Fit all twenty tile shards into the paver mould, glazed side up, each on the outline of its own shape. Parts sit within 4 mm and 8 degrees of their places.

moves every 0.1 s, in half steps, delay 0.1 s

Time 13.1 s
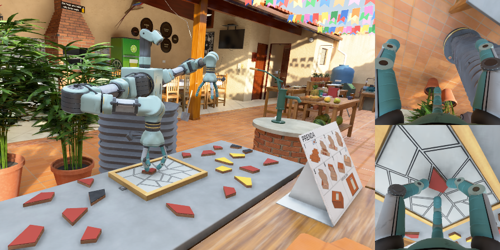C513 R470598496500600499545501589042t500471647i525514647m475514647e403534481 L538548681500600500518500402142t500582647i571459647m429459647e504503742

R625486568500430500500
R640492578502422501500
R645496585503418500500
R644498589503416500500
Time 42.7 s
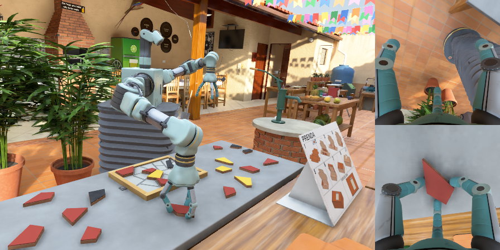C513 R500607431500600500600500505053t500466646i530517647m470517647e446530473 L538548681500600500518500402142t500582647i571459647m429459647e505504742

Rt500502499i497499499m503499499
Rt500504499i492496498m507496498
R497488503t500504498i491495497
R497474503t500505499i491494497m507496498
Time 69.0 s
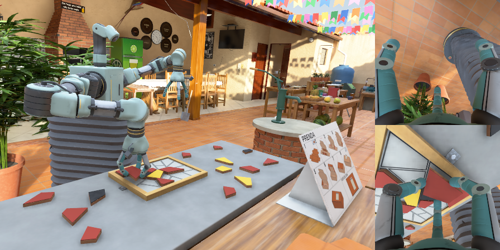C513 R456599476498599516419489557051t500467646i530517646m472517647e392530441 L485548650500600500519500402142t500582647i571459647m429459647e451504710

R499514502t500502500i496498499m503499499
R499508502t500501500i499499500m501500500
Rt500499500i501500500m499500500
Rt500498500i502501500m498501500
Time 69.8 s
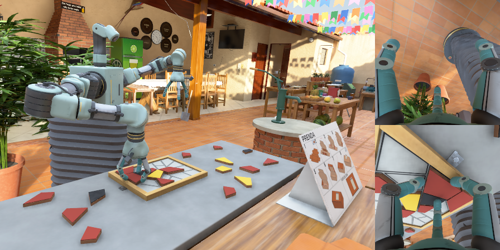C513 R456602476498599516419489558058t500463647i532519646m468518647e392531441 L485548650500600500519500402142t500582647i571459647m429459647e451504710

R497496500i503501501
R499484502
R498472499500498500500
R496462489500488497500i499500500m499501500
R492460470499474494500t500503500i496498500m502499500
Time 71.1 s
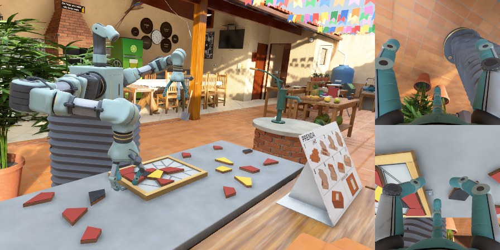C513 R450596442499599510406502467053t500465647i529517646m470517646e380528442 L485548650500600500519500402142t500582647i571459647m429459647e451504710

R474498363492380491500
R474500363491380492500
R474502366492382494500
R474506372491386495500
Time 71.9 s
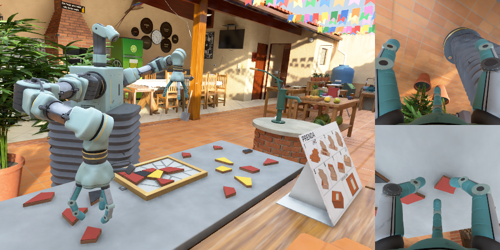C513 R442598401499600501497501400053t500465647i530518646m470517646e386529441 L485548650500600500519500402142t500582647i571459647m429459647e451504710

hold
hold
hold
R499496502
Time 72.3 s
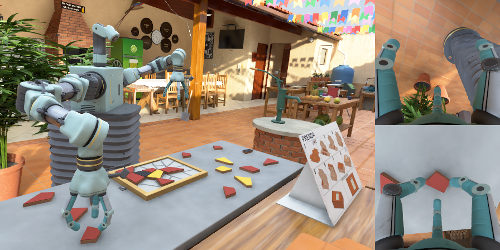C513 R441600398499600500508500400053t500465647i530518646m470517646e387529441 L485548650500600500519500402142t500582647i571459647m429459647e451504710

hold
R499508502
R497528500501502498500
R497540500
R496538502t500502499i500499500
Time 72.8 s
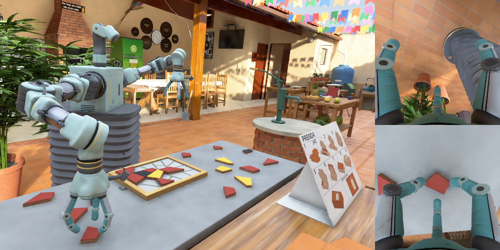C513 R441604398500600500507500400053t500465647i530518646m470517646e388530441 L485548650500600500519500402142t500582647i571459647m429459647e451504710

R497524503t500506499i496497500m504498500
R497512503
Rt500505500
Rt500504500i496498500m504498500
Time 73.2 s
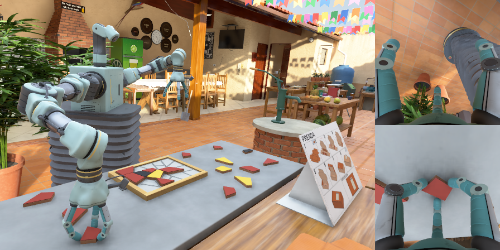C513 R441607398500600500507500400044t500471646i526515646m473515646e388531441 L485548650500600500519500402142t500582647i571459647m429459647e451504710

R499496502t500504500i496498500m504498500
Rt500505500i496498500
Rt500502499i497498499
Rt500505498i493496497m507496497
R499488502
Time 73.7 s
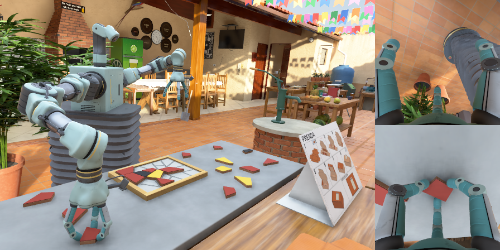C513 R441607398500600500507500400040t500473646i525514647m475514647e389531441 L485548650500600500519500402142t500582647i571459647m429459647e451504710

R499474502t500506498i492495497m508496497
R501458511498498499500
R505448528i492496498
R517446561500494500500
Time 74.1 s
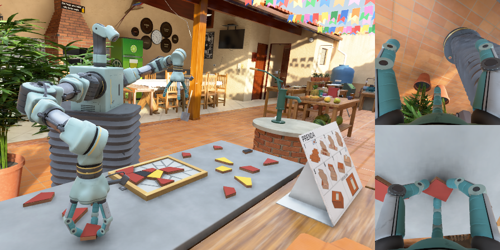C513 R442603399500600500508500400039t500474646i525514646m475514646e387529441 L485548650500600500519500402142t500582647i571459647m429459647e451504710

R527450598500490500500
R539462631500486500500
R544476654500484500500
R547488665500482500500
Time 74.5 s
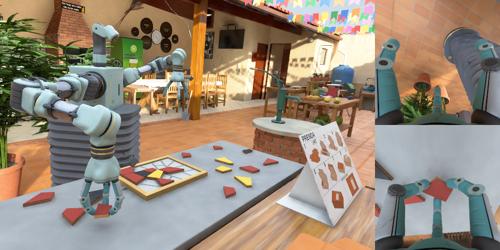C513 R448596417500600500514500401039t500474646i525514647m475514646e382527442 L485548650500600500519500402142t500582647i571459647m429459647e451504710

R548494670500482500500
R548496670500480500500
R548496670503482500500
R549496669503482500500
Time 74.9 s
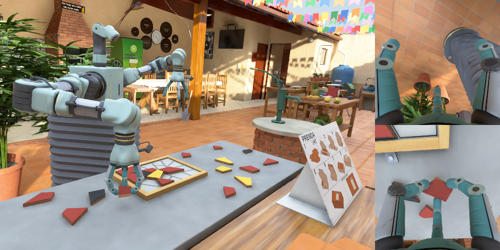C513 R456596444500600499525499403039t500474646i525514647m475514646e386528441 L485548650500600500519500402142t500582647i571459647m429459647e451504710

R549498669503482500500e586520504 Le503500497
R549498669500480500500
R549496672500480500500i491497497
R551496673500480500500
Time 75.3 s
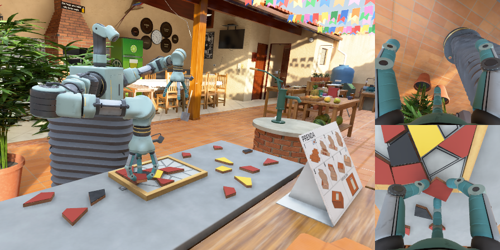C513 R465596471500600500535500406039t500474646i525514647m475514646e401532442 L485548650500600500519500402142t500582647i571459647m429459647e451504710

R548498670500482500500
R547500662501484498500
R543502651501484498500
R534504625501486498500
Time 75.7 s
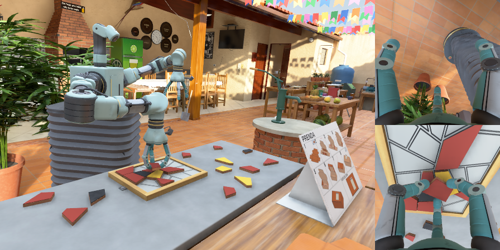C513 R473596498500600500543500410039t500474646i524514647m475514646e423535448 L485548650500600500519500402142t500582647i571459647m429459647e451504710

R524508590500490500500
R512506554
R504504527
hold
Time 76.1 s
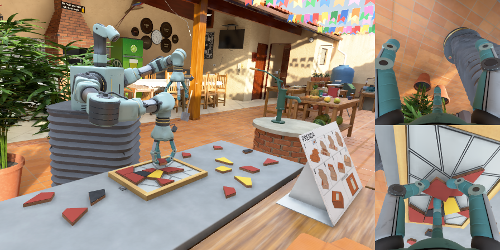C513 R477598510500600499547500412039t500474646i524514647m475514646e434538454 L485548650500600500519500402142t500582647i571459647m429459647e451504710

hold
hold
R500498500501498498500
R500504503504500498500t500504499i492497497m507498498
R500514503507500495500i493497497m506498498
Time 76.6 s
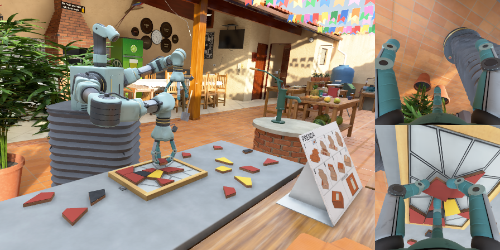C513 R477598510500600500548500412039t500474646i524514647m475514646e434538454 L485548650500600500519500402142t500582647i571459647m429459647e451504710

R499522502m506498499
R497526500t500503499i494497498
R497522500m505498499
R499516502t500502500i496498499m504499499
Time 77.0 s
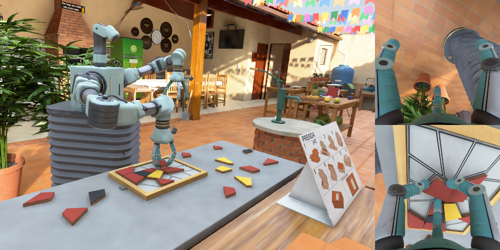C513 R477602510502600503548501412040t500474646i524514646m475514647e432540453 L485548650500600500519500402142t500582647i571459647m429459647e451504710

Rt500501500i498499500m501500500
Rt500499500i501500500m499500500
Rt500498500i502501500m498501500
Rt500497500i503502500m497502500
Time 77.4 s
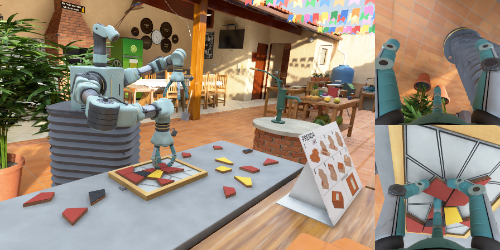C513 R477603510502600503548501412042t500473647i525515647m474515647e432541453 L485548650500600500519500402142t500582647i571459647m429459647e451504710

Rt500496500i503502500m497502500
Rt500496500m498501500
Rt500496500
hold
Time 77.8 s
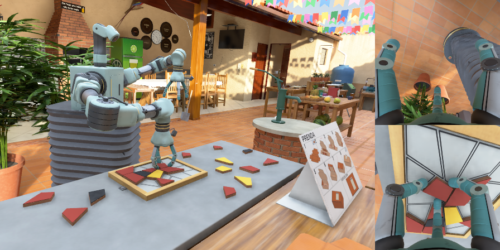C513 R477603510502600503548501412049t500469647i528516647m471516647e432541453 L485548650500600500519500402142t500582647i571459647m429459647e451504710

hold
R498496499
R498486499
R499472502
R504458514500490500500
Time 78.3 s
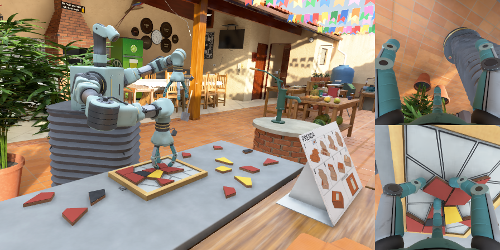C513 R477602510502600503548501412051t500467647i529517647m471516647e432540453 L485548650500600500519500402142t500582647i571459647m429459647e451504710

R514454530500476500500
R533462564497450500500
R550476594497428500500
R565488619497408500500
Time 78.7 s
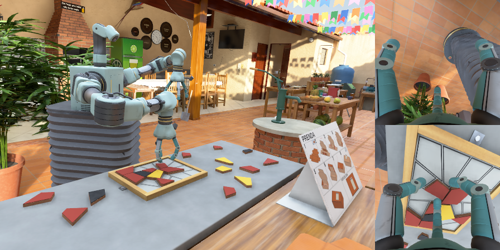C513 R481596518501600502566501425051t500467647i529517647m471516647e441537459 L485548650500600500519500402142t500582647i571459647m429459647e451504710

R572494633497396500500
R575498638498390499500
R574502640498390499500
R570506631498396499500
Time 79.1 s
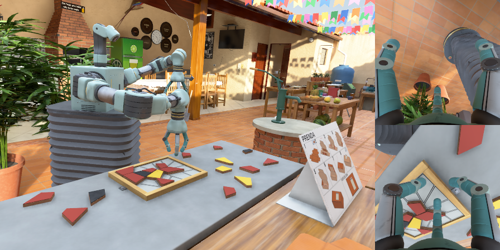C513 R494596540500600501597500474051t500467647i529517647m471516647e461534477 L485548650500600500519500402142t500582647i571459647m429459647e451504710

R563510618498406499500
R548516589498428499500
R534518562500448500500
R516514534500472500500
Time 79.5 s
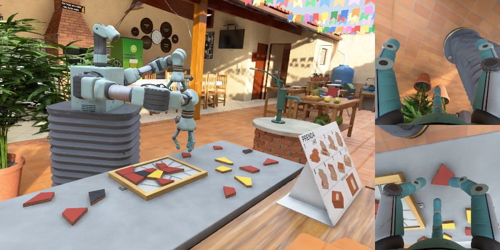C513 R503598557499600500598501519051t500467647i529517647m471516647e471531494 L485548651500600499519499402142t500582647i571459647m429459647e451504710

hold
hold
hold
hold
hold
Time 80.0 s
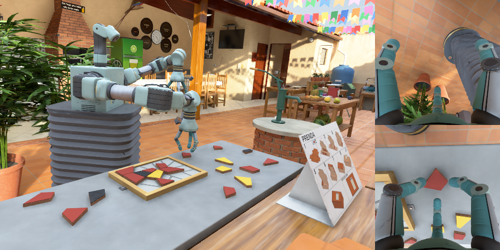C513 R504600559499600500597501525051t500467647i529517647m471516647e472532496 L485548650500600499519499402142t500582647i571459647m429459647e451504710

hold
hold
R498498496
hold
R498498496
R498498496
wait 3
R496518499
R494538501500500497500
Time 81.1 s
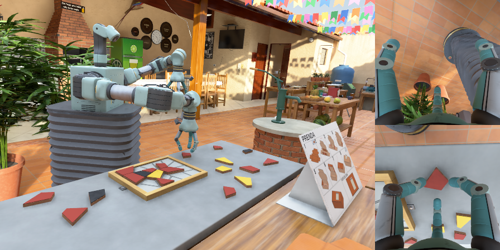C513 R504600558499600500597501524051t500467647i529517647m471516647e472532496 L485548650500600499519499402142t500582647i571459647m429459647e451504710

R494546501
R496536499t500505500i496498500m505498500e499534504
R497520497i495497500m505497500
Rt500506500m505497500
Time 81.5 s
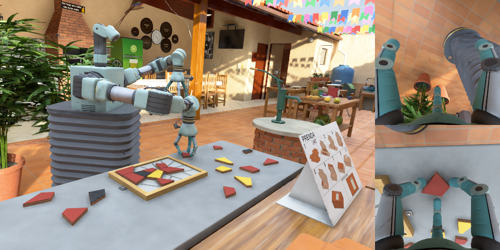C513 R504606558500600500597500525047t500469647i527516647m473516647e472537496 L485548650500600499519499402142t500582647i571459647m429459647e451504710

Rt500506500i495497500m505497500
R498498499t500503500i499499500m501500500
Rt500503499i495497498m505497498
R498496499t500505497i491495496m509495496
R498484499
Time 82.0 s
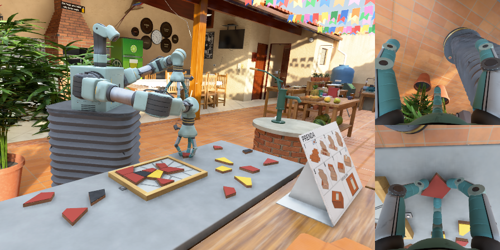C513 R504607558500600500597500524039t500473647i524514647m476513647e472537496 L485548650500600499519499402142t500582647i571459647m429459647e451504710

R497468497i492496497m508496497
R492454494500510500500
R487448487499526502500
R476446475497554500500
